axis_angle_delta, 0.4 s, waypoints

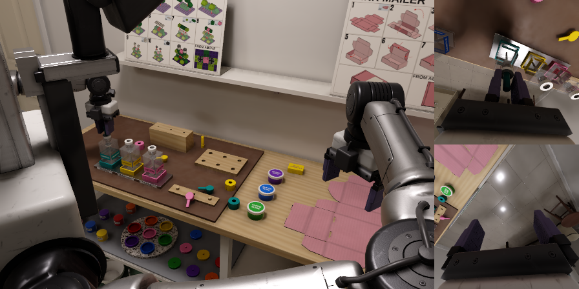R 560 -187 327, 0 0 -100, 0 -100 0, 94. L 272 597 164, 0 0 -100, 71 -71 0, 21. Base. Camera 70 -513 728, 44 74 -51, 87 -50 1

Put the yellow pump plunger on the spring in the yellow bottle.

left position: 0.5 -0.5 4.6; gripper: 2.4
base: 0.0 0.0 0.0
